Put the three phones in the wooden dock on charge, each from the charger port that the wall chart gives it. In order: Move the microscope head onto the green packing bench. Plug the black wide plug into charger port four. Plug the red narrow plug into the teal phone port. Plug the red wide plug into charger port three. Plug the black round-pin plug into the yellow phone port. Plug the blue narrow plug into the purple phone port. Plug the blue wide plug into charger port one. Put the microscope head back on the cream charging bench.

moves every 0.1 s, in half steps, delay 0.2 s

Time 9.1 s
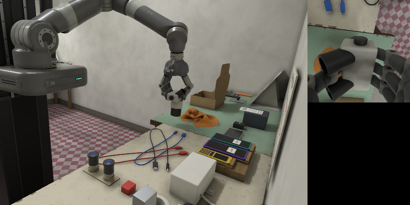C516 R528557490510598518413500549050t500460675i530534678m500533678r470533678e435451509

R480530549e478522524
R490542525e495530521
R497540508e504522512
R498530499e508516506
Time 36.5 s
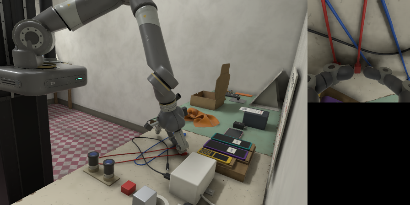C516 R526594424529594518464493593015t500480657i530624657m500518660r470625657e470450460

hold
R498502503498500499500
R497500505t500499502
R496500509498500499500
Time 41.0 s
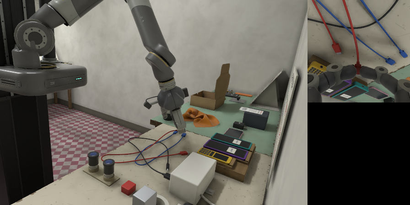C516 R528576429535594507489497599004t500484659i530626655m500512660r470626656e457437468

R532498535496534499500
R533500536496534499500
R534500539496534499500
R535500537494534498500
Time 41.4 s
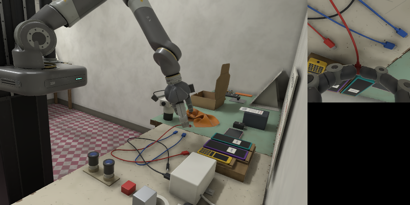C516 R535574437535594495515500599004t500484659i530626655m500512660r470626656e453440479

R537500538494534501500
R539502542494534501500
R542508542496534499500
R535530530497526498500
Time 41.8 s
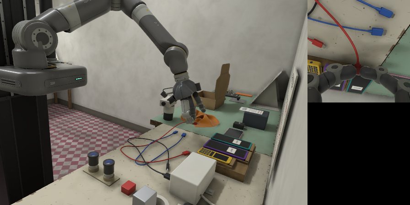C516 R544574445531593482540504591004t500484659i530626655m500512660r470626656e451451495

R528550512498516499500
R523552499
R519542491
R516524487
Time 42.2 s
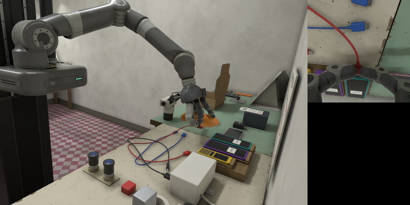C516 R551582450528593475555506583004t500484659i530626655m500512660r470626656e454467504

R516508487
R510500493
hold
hold
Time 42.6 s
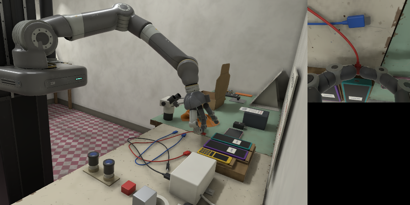C516 R555587447528593475555506583004t500484659i530626655m500512660r470626656e458472502

hold
hold
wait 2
R506500495500502500500
R513500489497502500500
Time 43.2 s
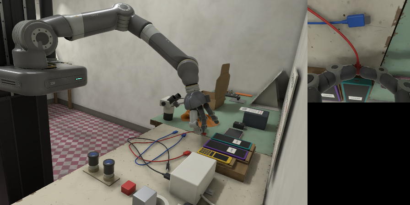C516 R555587448528593475555505583004t500484659i530626655m500512660r470626656e459472502

R515500489
R514500490500500500500
R513498492
R509500494
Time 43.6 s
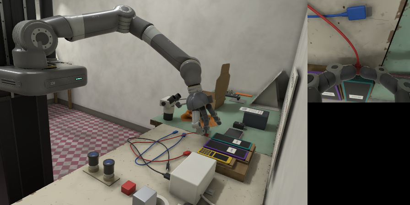C516 R557587446528593474556506583004t500484659i530626655m500512660r470626656e460474501

R508500496
R508498496
R506498495
R506500495
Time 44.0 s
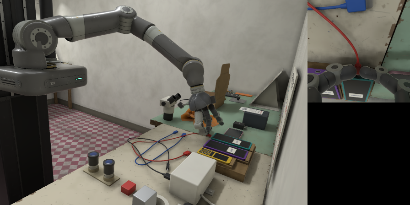C516 R560587444528593474556506583004t500484659i530626655m500512660r470626656e462475499

R507500493
R510498493
R513498492
R513498492
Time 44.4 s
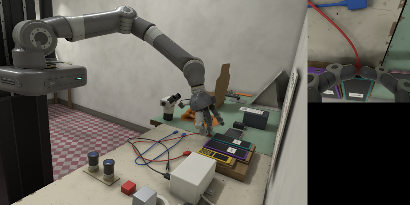C516 R560586444528593474556506583004t500484659i530626655m500512660r470626656e463475499

R513500492
R513500492
hold
hold
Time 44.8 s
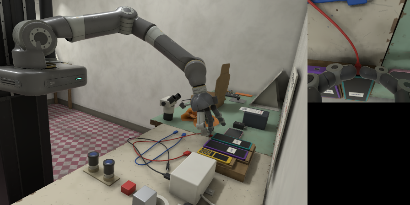C516 R561586443527593474556506583004t500484659i530626655m500512660r470626656e463476498

hold
hold
hold
hold
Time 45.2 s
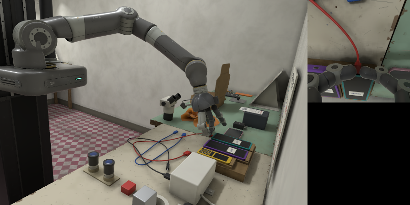C516 R562586443528593474556506583004t500484659i530626655m500512660r470626656e464476497

R506500495
R507500493
R509500494
R509500494
hold
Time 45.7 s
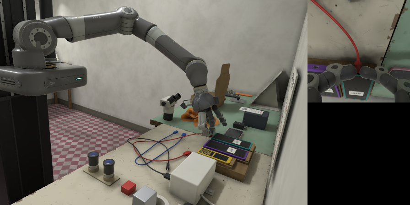C516 R562586442528593474556506583004t500484659i530626655m500512660r470626656e464476497

R506500495
hold
hold
hold
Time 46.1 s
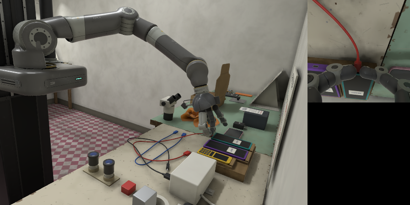C516 R563586442528593474556506583004t500484659i530626655m500511660r470626656e464477497

hold
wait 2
R504500498t500510494m500485492
Rt500501499m500498499
R501500498t500499500m500501500
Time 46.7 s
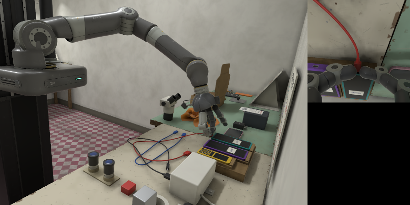C516 R563586442528593474556506583004t500484659i530626655m500511660r470626656e464477497

R501498498t500497500m500503500
R500482497t500495500m500504500
R495462497500498500500t500495500m500506500
R482450485501492498500t500497499i500499501r500499501
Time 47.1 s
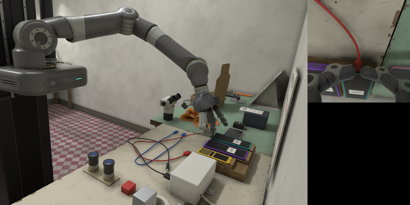C516 R563586442528593474556506583007t500482659i530626655m500513660r470626656e464477497

R468448470503486500500t500499499
R452464454506478499500
R444484444507472497500t500501500i500499501
R443496442506472499500
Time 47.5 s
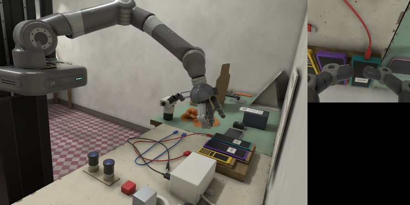C516 R558575437531593478549504587016t500479658i530626656m500518660r470625656e461466495

R443500445506472499500e500414402
R444500448506470499500e501418388
R444498444506470499500
R443502445506472499500
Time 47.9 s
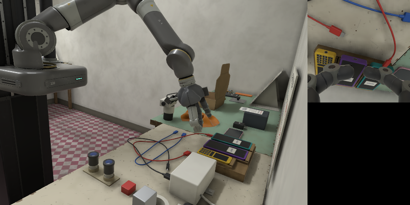C516 R545574425536593490529500596015t500480658i530625657m500518660r470625657e460447479

R447508447506474499500
R451516451507476500500
R464530465504484501500
R479542481502492501500
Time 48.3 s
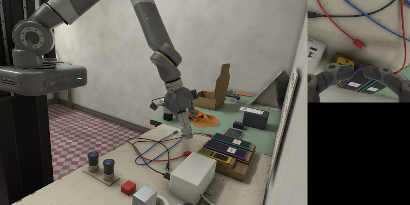C516 R533575414538592501508496600015t500480658i530625657m500518660r470625657e460436458

R491540491
R498528496
R498514499500500500500
hold
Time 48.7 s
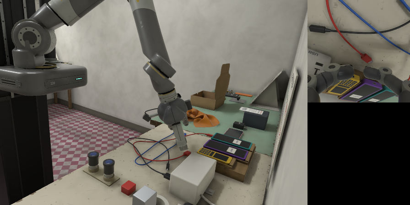C516 R529584410537593505502494600015t500480658i530625657m500518660r470625657e464439451

hold
hold
R500514500
R500530500
R498536499e522528501
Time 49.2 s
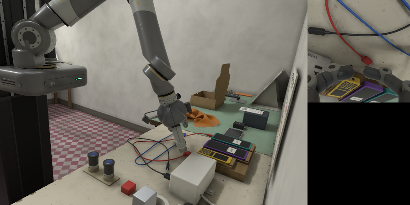C516 R529585410538593505502494600015t500480658i530625657m500518660r470625657e465440450

R498534499e520528502
R498528499e516522499
R498520499e511516498
R493508507e502504504
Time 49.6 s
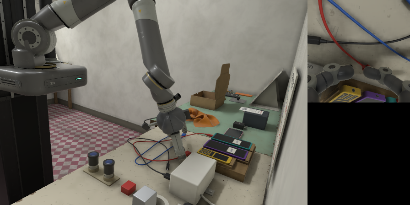C516 R528592410537593505502494600015t500480658i530625657m500518660r470625657e469446450

R486502517e496496509
R482500519e494494513
R482500519
R482500519
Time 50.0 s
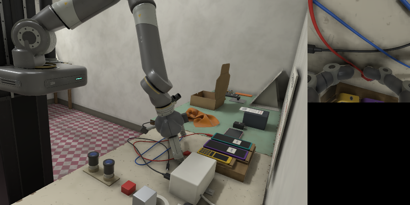C516 R527595412538593505502494600015t500480658i530625657m500518660r470625657e470447451

R483500517
R493498507
R502494497
R503484495
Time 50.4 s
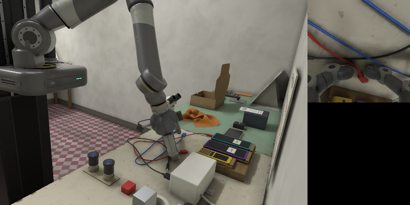C516 R523595416538592504502494600015t500480658i530625657m500518660r470625657e468445454

R501474498
R500468500
R500468500
R500468500
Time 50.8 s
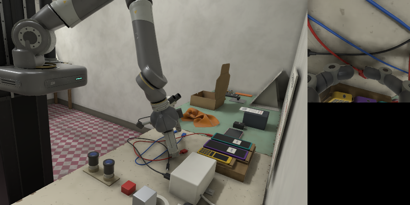C516 R523591415538593505502494600015t500480658i530625657m500518660r470625657e466443453

R500470500
R501480498
hold
hold
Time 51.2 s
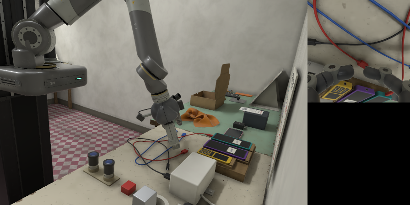C516 R523584415538592505502494600015t500480658i530625657m500518660r470625657e462437452

hold
R506506502500486500500t500497500m500503500
R512512504500472500500
R515512503500470500500e519522494
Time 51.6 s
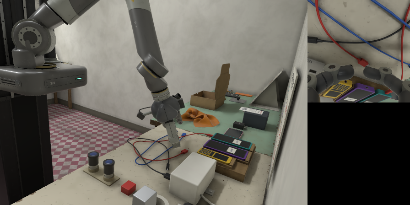C516 R523583415538593505502494600015t500480658i530625657m500518660r470625657e461436452

R512510504500470500500
R512510504500468500500
R513512502500468500500
R515512503500470500500
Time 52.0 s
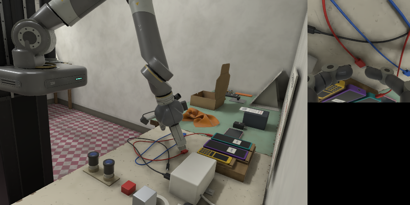C516 R526586416535593512480495598020t500477658i530625657m500521660r470625657e465440451

R514512505500472500500
R515520506501482498500
R514528505
R509526501500498500500
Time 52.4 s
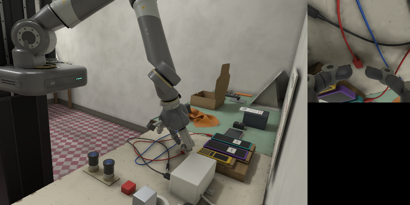C516 R529589417531593520457495590021t500477658i530625657m500521660r470625657e469445448

R502516501
R493508507500492500500
R486502512500484500500
R482500514500482500500
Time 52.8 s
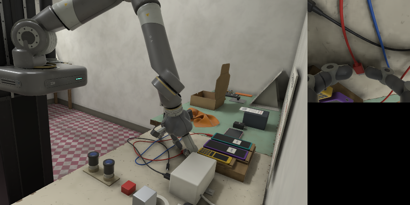C516 R531594418531593522454494589021t500477658i530625657m500521660r470625657e472449447

R482500514500480500500
R484500513500480500500
R486500512500480500500
R493500507500480500500
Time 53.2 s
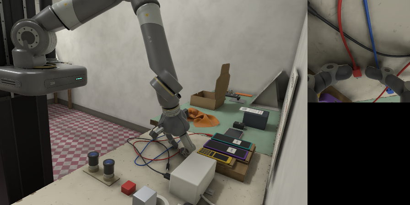C516 R528594421527593526442495582021t500477658i530625657m500521660r470625657e472449446

R499500502500480500500
R503500495500484500500e508512499
R507500490500490500500
R506500495500494500500
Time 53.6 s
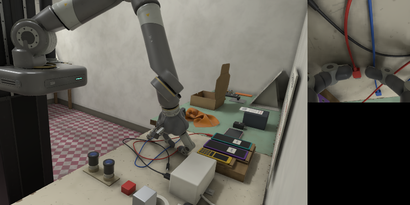C516 R526594423523593529430495572021t500477658i530625657m500521660r470625657e472450446

hold
hold
hold
Rt500507500m500495500
